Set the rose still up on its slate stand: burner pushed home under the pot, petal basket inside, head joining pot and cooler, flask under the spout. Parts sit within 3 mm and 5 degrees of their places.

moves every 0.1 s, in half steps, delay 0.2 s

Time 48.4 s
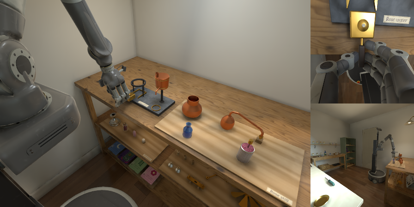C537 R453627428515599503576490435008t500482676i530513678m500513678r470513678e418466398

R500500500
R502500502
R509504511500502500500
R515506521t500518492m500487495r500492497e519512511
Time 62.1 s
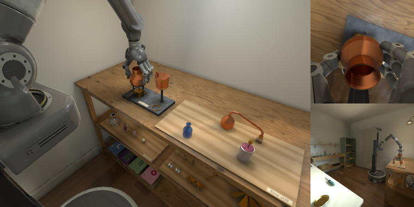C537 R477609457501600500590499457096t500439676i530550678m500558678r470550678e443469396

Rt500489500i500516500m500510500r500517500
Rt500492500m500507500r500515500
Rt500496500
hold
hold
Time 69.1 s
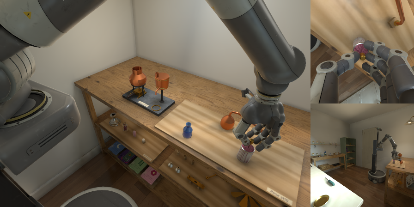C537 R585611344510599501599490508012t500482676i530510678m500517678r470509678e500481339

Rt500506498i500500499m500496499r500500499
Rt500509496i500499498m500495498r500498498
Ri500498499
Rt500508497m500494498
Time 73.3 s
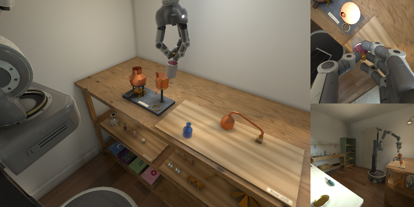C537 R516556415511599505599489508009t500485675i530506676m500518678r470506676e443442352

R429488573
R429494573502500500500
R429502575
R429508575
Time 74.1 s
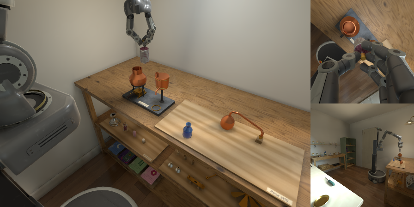C537 R484555448510599507599490508009t500485676i530506676m500517678r470505676e438445364

R481546519
R494532506
R500516500
hold
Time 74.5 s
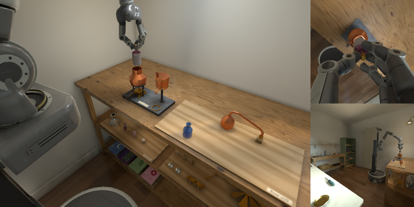C537 R476564456510599508599489508009t500485676i530506676m500517678r470505676e439448369

hold
hold
R498502500496500500500
R498504502492500501500
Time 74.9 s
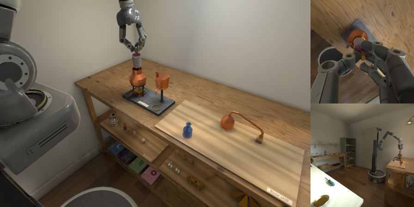C537 R477566456510599509599489508009t500485676i530506676m500517678r470505676e439448369

R498508504492500501500
R498514504494500500500
R498520502496500500500
R500526500
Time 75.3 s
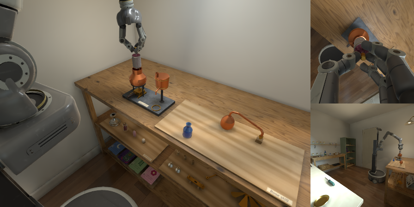C537 R476567456510599504599490508009t500485676i530506676m500517678r470505676e440450373

R500538500
R500546498
R500552500
R500552500
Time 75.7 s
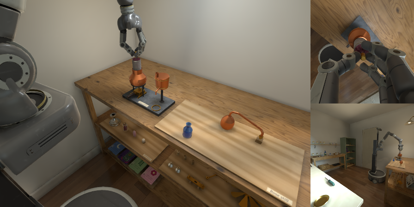C537 R476574457509600502599490509009t500485676i530506676m500517678r470505676e442453377

R500546500
R500536498
R500526498
R500516500
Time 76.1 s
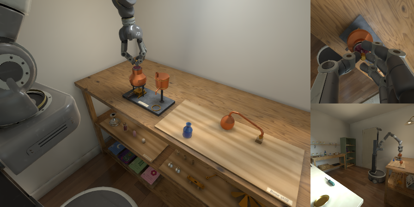C537 R476585457509600502599490509009t500485676i530506676m500517678r470505676e443456381

R500508500
Rt500507497i500499500r500499500
hold
R500500500
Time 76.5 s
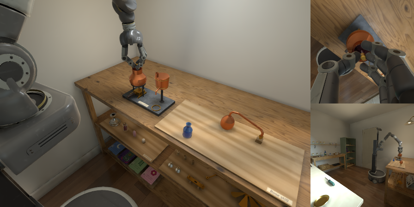C537 R476588456509600503599490509009t500485676i530506676m500517678r470505676e444457382

Rt500505498m500493498
Rt500502499m500498499
Rt500499500i500501500m500501500r500501500
Rt500497500i500503500m500502500r500503500
Rt500496500i500505500m500503500r500505500
Rt500495500i500506500m500504500r500506500
Rt500491500i500514501m500508500r500515501
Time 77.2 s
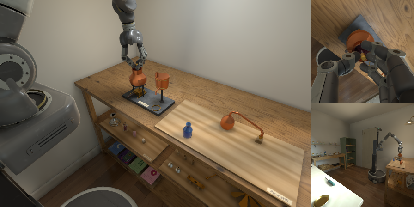C537 R476588456510600503599490509013t500483676i530507676m500519678r470506676e444457382

Rt500493500i500513502m500504500r500514502
Ri500511502m500501500r500511502
Rr500506501
hold
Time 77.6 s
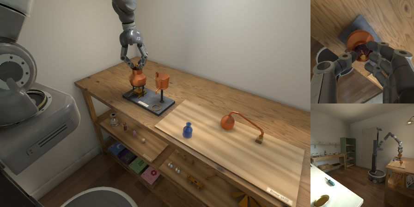C537 R476588456509600503599490509027t500475676i530521678m500525678r470521677e444457382

hold
R500482500t500491500i500509500m500508500r500509500
R504464498t500483500i500517500m500516500r500517500
R521448487500496500500t500476500i500523500m500523500r500524500
R544446471498494500500t500473500i500526500m500526500r500526500
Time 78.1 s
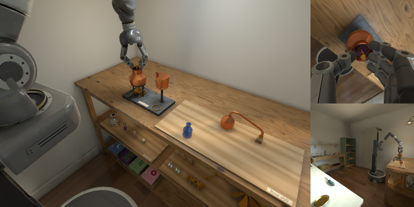C537 R476586457510600503599490509033t500471676i530527678m500527678r470527678e443455381

R565458457498490502500i500519500r500519500
R579476450500488502500
R586488446500488502500
R586496444498486500500
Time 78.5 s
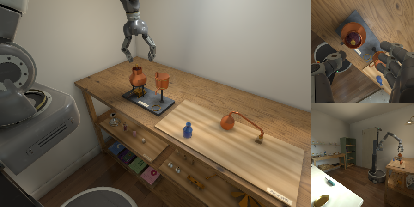C537 R487576449509600503598491515086t500445676i530554678m500554678r470554678e446452372

R586504444498486500500
R584512446498488502500i500501500
R584518446498488502500e549514481
R584524446500486500500
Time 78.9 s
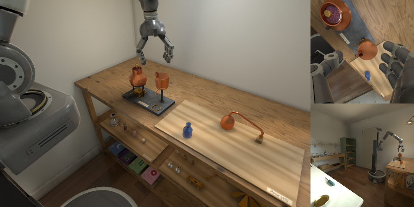C537 R506576437508600503596492525091t500442676i530556678m500556678r470556678e455452367

R582528446500486500500
R581530448500488500500
R581532448500488500500
R581534448498486500500
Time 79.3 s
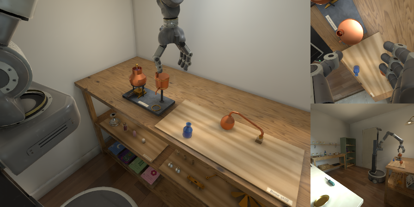C537 R525581425506600503593493535091t500442676i530556678m500556678r470556678e466457364

R583532448498486500500
R583532448500488500500
R581532446500488500500
R581532446500488500500
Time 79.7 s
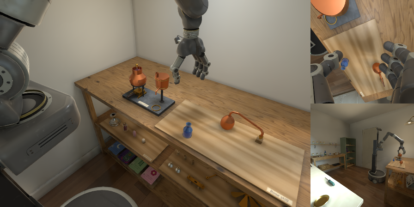C537 R543588414505600503589494545091t500442676i530556678m500556678r470556678e478464361

R581532450500488500500
R581532450500486500500
R581532448498486500500
R581532446498488498500
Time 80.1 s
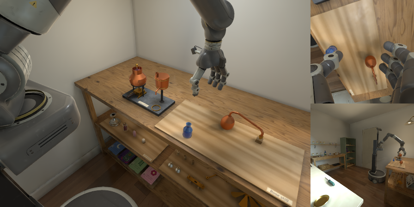C537 R561596402503600503584495554091t500442676i530556678m500556678r470556678e490474356

R573530453500490498500
R563526460500490500500e538550475
R546518471500492498500
R529512482500496498500
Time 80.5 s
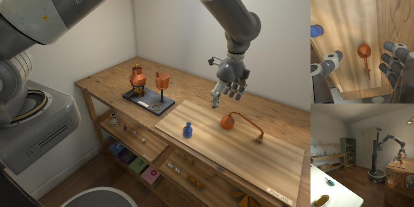C537 R578603391503600503579496562091t500442676i530556678m500556678r470556678e500486352

R512504493
R504500498
hold
hold
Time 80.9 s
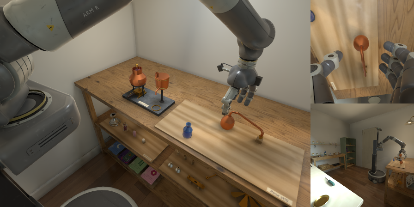C537 R584605388503600502577496564091t500442676i530556678m500556678r470556678e502490350

R498518502t500504500i500496500m500496500r500496500
R498538500t500505500m500495500r500495500
R500560500i500495500r500495500
R500574500t500505500i500495500m500495500r500495500
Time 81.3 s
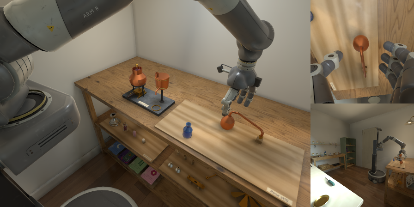C537 R584608388503600502577496564088t500443676i530555678m500554678r470555678e502490351

R500578500t500505500i500495500m500495500r500495500
R500570500t500505500i500495500m500495500r500495500
R500552500t500505500i500495500m500495500r500495500
R500532500t500505500i500495500m500495500r500495500
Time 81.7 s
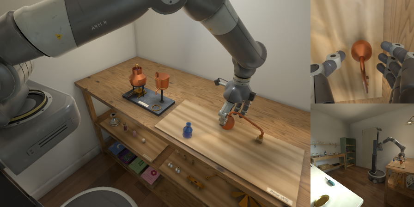C537 R584625388503600502577497564076t500449676i530549678m500548678r470548678e507502352

R500514500t500505500i500495500m500495500r500495500
Rt500505500i500495500m500495500r500495500
Rt500505500i500495500m500495500r500495500
Rt500505500i500495500m500495500r500495500
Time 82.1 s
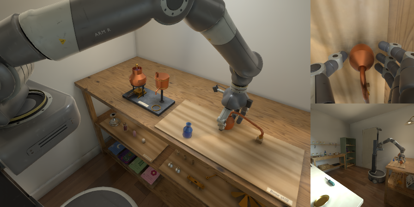C537 R584630388503600502577496564065t500454676i530543678m500542678r470543678e508504353

Rt500505500i500495500m500495500r500495500
Rt500505500i500495500m500495500r500495500
Rt500501500i500494500m500494500r500495500
Rt500499500i500494500m500499500r500495500
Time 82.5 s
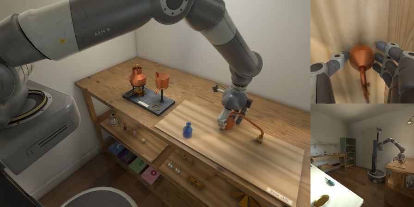C537 R584630388503600502577496564056t500458676i530537678m500538678r470537678e508504353

Ri500494500r500495500
Ri500494500r500495500
Ri500494500r500495500
Ri500494500r500495500
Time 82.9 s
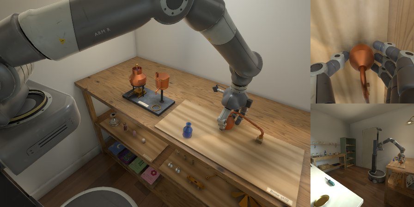C537 R584630388503600503577496564057t500457676i530531678m500538679r470531678e508504353

Ri500494500r500495500
Ri500494500r500495500
Ri500494500r500495500
Ri500494500r500495500
